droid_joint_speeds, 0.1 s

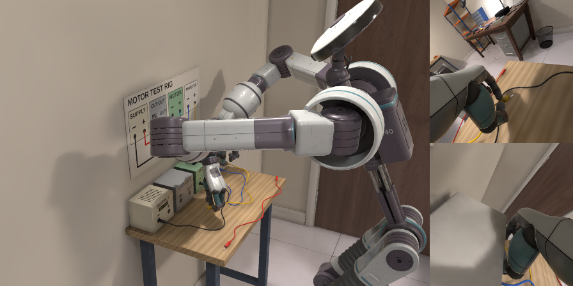R joints 122 38 -128 107 -103 93 -10, 635 -279 42, 1 0 -100, -17 -99 0, 13, tips 24 35 133, 26 81 135, 9 55 92. L joints 115 31 -116 110 -74 93 41, 507 126 57, 0 0 -100, 82 -57 0, 0, tips 26 -44 133, 28 -70 134, 9 -56 79. Torso joints 462. Base. Camera -127 1365 931, 42 -82 -40, -89 -45 0

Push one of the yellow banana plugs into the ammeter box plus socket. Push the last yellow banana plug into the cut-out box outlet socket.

[0.13, 0.16, 0.02, 0.38, 0.04, 0.14, 0.17, 0.90, 0.001, 0.014, -0.002, 0.000, 0.000, 0.000, 0.000, 0.000, 0.000, 0.00, 0.00, 0.00, -0.01, 0.00, 0.00, 0.00, 1.00, 0.000, 0.000, 0.000, 0.000, 0.000, 0.000, 0.000, 0.000, 0.000, 0.000, 0.000, 0.000, 0.00]
